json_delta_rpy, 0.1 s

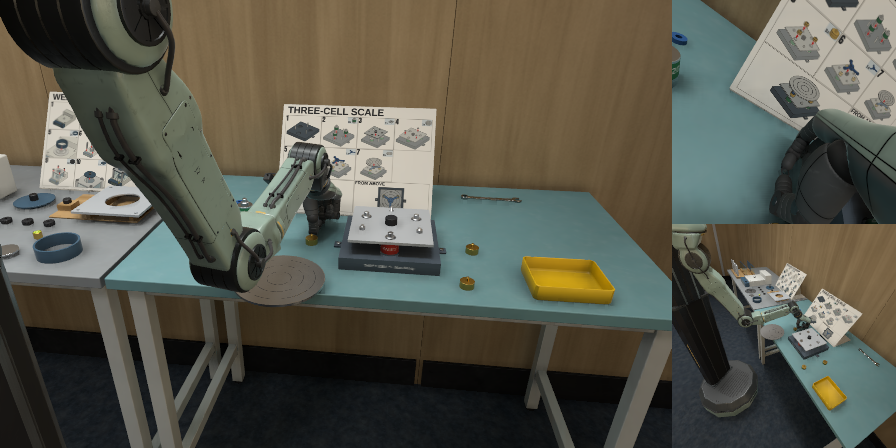R 556 432 849, 0 0 -100, 73 68 0, 1, tips 22 41 128, 24 69 131, 8 53 78, -13 51 69. Base. Camera 19 -536 1405, 47 77 -44, 86 -52 0

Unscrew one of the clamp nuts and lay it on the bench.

{"arm": {"thumb": {"thumb_x": 0.1, "thumb_y": -2.0, "thumb_z": 0.0}, "index": {"index_x": 0.0, "index_y": 2.0, "index_z": 0.0}}}
